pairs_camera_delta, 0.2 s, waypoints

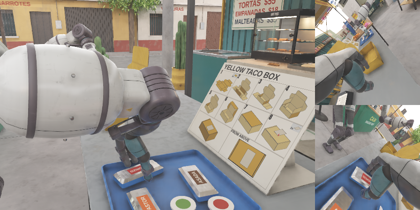R -51 160 637, 18 90 40, -58 -23 78, 68, tips 21 14 153, 30 102 154, 6 102 154. L -320 -159 1276, 24 93 26, -45 -13 89, 49, tips 21 -24 153, 29 -93 155, 6 -94 154. Base. Camera 374, 0 -96 -28

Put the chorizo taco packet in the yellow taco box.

R: position x=-1 y=+13 z=+4 rotation rx=-0.1 ry=+0.1 rz=-0.1 grip=+1 thumb thumb_x=+0 thumb_y=+0 thumb_z=+0 index index_x=+0 index_y=+0 index_z=+0 middle middle_x=+0 middle_y=+0 middle_z=+0 | L: position x=+0 y=+0 z=+0 grip=+1 thumb thumb_x=+0 thumb_y=+0 thumb_z=+0 index index_x=+0 index_y=+0 index_z=+0 middle middle_x=+0 middle_y=+1 middle_z=+0 | base forward=+0 left=+0 turn_left=+0.0
